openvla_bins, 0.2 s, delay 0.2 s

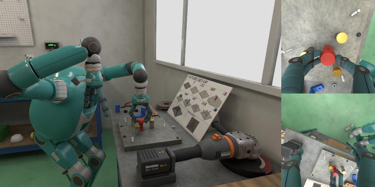R -175 57 702, 2 97 26, -64 -19 74, 126, tips 0 -75 146, 12 74 147, -12 74 147. L 1 139 926, 1 96 27, -98 7 -21, 36, tips 0 28 145, 12 -25 146, -12 -26 146. Base. Camera 455, -1 -97 -26

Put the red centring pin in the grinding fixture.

128 128 128 128 128 128 255 128 128 128 128 128 128 128 128 128 128 128 128 128 128 128 99 128 132 128 128 125 128 128 126 128 128 128 128
